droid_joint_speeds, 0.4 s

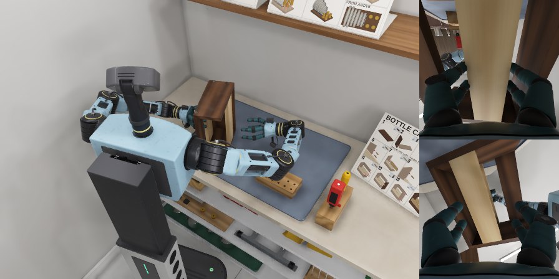R joints 44 46 -50 57 -37 90 2, 500 -213 154, -9 98 -17, -96 -4 28, 86, tips 19 -51 131, 19 51 131, -19 51 131, -19 -51 131. L joints 70 33 -109 71 21 54 -43, 514 -6 153, 5 -100 0, 100 5 0, 62, tips 18 37 130, 19 -41 131, -19 -41 131, -19 38 131. Torso joints 785. Base. Camera -637 -592 1291, 63 32 -71, 38 -92 -8

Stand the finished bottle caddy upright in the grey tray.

[0.25, -0.58, 0.04, -0.85, -0.03, 0.37, -0.69, 0.23, 0.000, 0.000, 0.000, 0.000, 0.000, 0.000, 0.000, 0.000, 0.000, 0.000, 0.000, 0.000, 0.00, 0.00, 0.00, 0.01, 0.00, 0.00, 0.00, 0.57, 0.000, 0.000, 0.000, 0.000, 0.000, 0.000, 0.000, 0.000, 0.000, 0.000, 0.000, 0.000, 0.000, 0.000, 0.000, 0.000]
